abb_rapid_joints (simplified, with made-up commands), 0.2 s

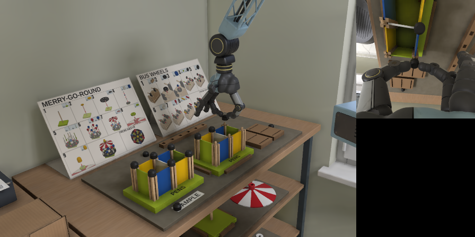R joints -15 45 4 102 -6 34 -4, 703 208 149, 1 0 -100, 89 46 1, 16, tips 0 -23 159, 30 107 170, 0 16 160, -30 105 171. Torso joints 619. Camera -377 849 627, 86 -36 -36, -40 -91 -5
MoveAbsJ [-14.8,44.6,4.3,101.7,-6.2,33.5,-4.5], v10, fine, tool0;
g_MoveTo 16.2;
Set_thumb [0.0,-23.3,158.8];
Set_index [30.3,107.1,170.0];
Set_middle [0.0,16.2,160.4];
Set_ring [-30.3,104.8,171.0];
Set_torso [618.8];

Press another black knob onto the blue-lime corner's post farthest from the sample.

MoveAbsJ [-14.1,44.2,4.9,103.2,-6.0,30.4,-4.9], v30, fine, tool0;
g_MoveTo 1.1;
Set_thumb [0.0,-6.3,148.8];
Set_index [30.3,103.1,172.0];
Set_middle [0.0,-8.8,144.4];
Set_ring [-30.3,102.8,172.0];
